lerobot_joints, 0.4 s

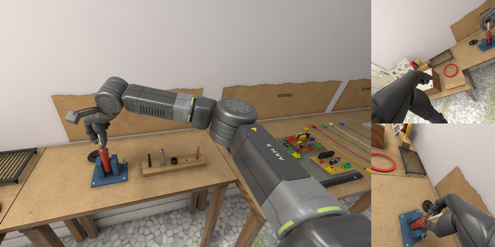R joints 99 21 -87 73 75 -62 28, 643 -41 182, 1 -1 -100, 89 45 0, 13, tips 14 33 124, 24 61 125, 6 62 125, -10 43 56, -22 42 51. L joints 32 108 12 108 107 -86 21, 357 431 392, 0 0 -100, -100 0 0, 96, tips 15 12 123, 21 -106 124, 4 -106 125, -13 -107 122, -28 -104 102. Torso joints 230. Base. Head -31 28. Camera 122 -45 558, 71 -45 -54, -51 -86 5
{"right_j1.pos": 99.5, "right_j2.pos": 21.5, "right_j3.pos": -86.7, "right_j4.pos": 72.8, "right_j5.pos": 74.8, "right_j6.pos": -62.0, "right_j7.pos": 28.2, "right_grip.pos": 14, "right_thumb_x.pos": 13.8, "right_thumb_y.pos": 33.5, "right_thumb_z.pos": 124.5, "right_index_x.pos": 23.6, "right_index_y.pos": 61.0, "right_index_z.pos": 125.0, "right_middle_x.pos": 6.0, "right_middle_y.pos": 62.2, "right_middle_z.pos": 125.5, "right_ring_x.pos": -9.9, "right_ring_y.pos": 43.1, "right_ring_z.pos": 56.0, "right_little_x.pos": -22.1, "right_little_y.pos": 42.1, "right_little_z.pos": 50.6, "left_j1.pos": 32.1, "left_j2.pos": 107.9, "left_j3.pos": 12.2, "left_j4.pos": 107.9, "left_j5.pos": 107.1, "left_j6.pos": -85.7, "left_j7.pos": 20.8, "left_grip.pos": 100, "left_thumb_x.pos": 15.0, "left_thumb_y.pos": 12.0, "left_thumb_z.pos": 123.1, "left_index_x.pos": 21.1, "left_index_y.pos": -105.6, "left_index_z.pos": 124.2, "left_middle_x.pos": 4.0, "left_middle_y.pos": -106.2, "left_middle_z.pos": 125.3, "left_ring_x.pos": -12.6, "left_ring_y.pos": -106.9, "left_ring_z.pos": 121.5, "left_little_x.pos": -28.2, "left_little_y.pos": -104.4, "left_little_z.pos": 102.2, "t1.pos": 230.0, "forward.pos": 0.0, "left.pos": 0.0, "turn_left.pos": 0.0, "pan.pos": -30.8, "tilt.pos": 28.1}

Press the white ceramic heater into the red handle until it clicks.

{"right_j1.pos": 99.6, "right_j2.pos": 21.4, "right_j3.pos": -86.6, "right_j4.pos": 72.6, "right_j5.pos": 75.0, "right_j6.pos": -62.2, "right_j7.pos": 28.0, "right_grip.pos": 17, "right_thumb_x.pos": 14.4, "right_thumb_y.pos": 31.7, "right_thumb_z.pos": 124.5, "right_index_x.pos": 23.6, "right_index_y.pos": 61.2, "right_index_z.pos": 125.1, "right_middle_x.pos": 5.9, "right_middle_y.pos": 62.5, "right_middle_z.pos": 125.5, "right_ring_x.pos": -9.9, "right_ring_y.pos": 41.2, "right_ring_z.pos": 62.9, "right_little_x.pos": -21.2, "right_little_y.pos": 39.6, "right_little_z.pos": 56.4, "left_j1.pos": 32.1, "left_j2.pos": 107.9, "left_j3.pos": 12.2, "left_j4.pos": 107.9, "left_j5.pos": 107.1, "left_j6.pos": -85.6, "left_j7.pos": 20.8, "left_grip.pos": 100, "left_thumb_x.pos": 15.0, "left_thumb_y.pos": 12.0, "left_thumb_z.pos": 123.1, "left_index_x.pos": 21.1, "left_index_y.pos": -105.6, "left_index_z.pos": 124.2, "left_middle_x.pos": 4.0, "left_middle_y.pos": -106.2, "left_middle_z.pos": 125.3, "left_ring_x.pos": -12.6, "left_ring_y.pos": -106.9, "left_ring_z.pos": 121.5, "left_little_x.pos": -28.2, "left_little_y.pos": -104.3, "left_little_z.pos": 102.2, "t1.pos": 230.0, "forward.pos": 0.0, "left.pos": 0.1, "turn_left.pos": 0.0, "pan.pos": -30.8, "tilt.pos": 28.1}
